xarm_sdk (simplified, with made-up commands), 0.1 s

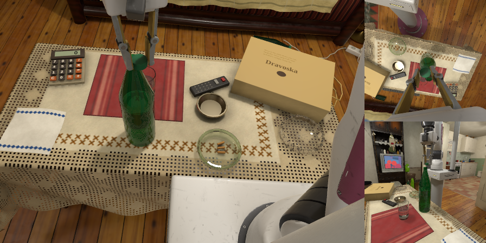R 349 282 365, 0 0 -100, -40 92 0, 31. Camera -49 209 743, 55 -4 -83, 3 -100 7
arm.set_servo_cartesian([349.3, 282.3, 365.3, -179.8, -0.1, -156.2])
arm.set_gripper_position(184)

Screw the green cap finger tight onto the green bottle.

arm.set_servo_cartesian([349.3, 282.5, 365.4, -179.9, -0.1, -156.2])
arm.set_gripper_position(0)
